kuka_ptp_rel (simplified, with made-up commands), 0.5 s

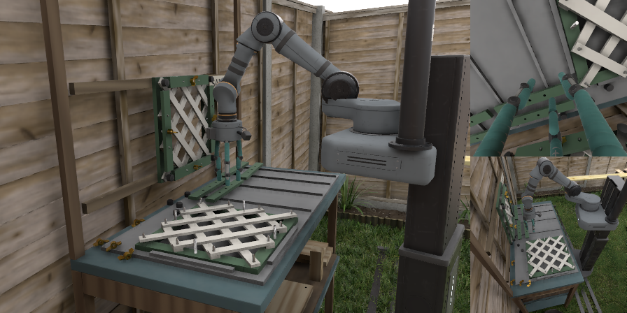R joints 26 -45 43 110 -8 31 -23, 540 53 99, 0 0 -100, -56 83 0, 60. Torso joints 863. Base. Camera -267 1095 476, 58 -78 -22, -80 -60 -1

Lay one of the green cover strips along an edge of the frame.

PTP_REL {A1 1.90, A2 9.06, A3 8.17, A4 -14.05, A5 -1.85, A6 6.88, A7 -20.31}
GRIP(62.9)
